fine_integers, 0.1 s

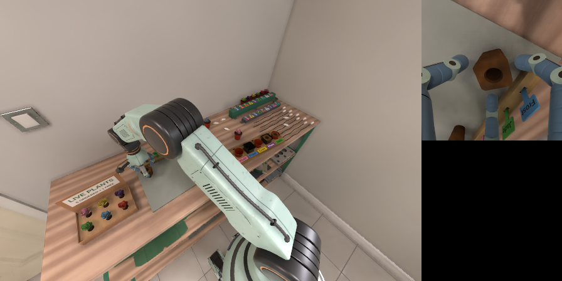R 547 229 916, -1 0 -100, 100 -3 -1, 64, tips 0 -40 147, 35 20 147, -35 20 146. Base. Head -33 46. Camera 39 166 1534, 58 -38 -72, -55 -84 0
54676,22923,91647,-22479,-21873,122,6404,0,-3994,14663,3474,1985,14655,-3459,2031,14649,0,0,0,-5820,8068

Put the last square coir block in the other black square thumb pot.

54679,22924,90747,-22485,-21879,85,6445,0,-4013,14665,3495,2010,14656,-3481,2056,14650,-12,2,-1,-5812,8068
